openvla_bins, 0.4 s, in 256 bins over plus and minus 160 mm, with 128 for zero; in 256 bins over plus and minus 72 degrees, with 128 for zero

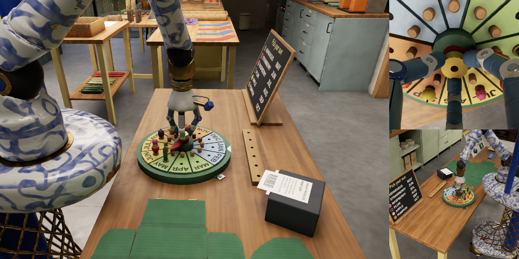R -34 11 880, 1 86 50, -89 23 -38, 23, tips 0 -19 146, 18 9 146, -17 10 146. Base. Camera 527, 0 -87 -50

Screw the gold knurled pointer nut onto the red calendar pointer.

128 128 128 128 199 169 16 128 128 128 128 128 128 128 128 128 128 128 128
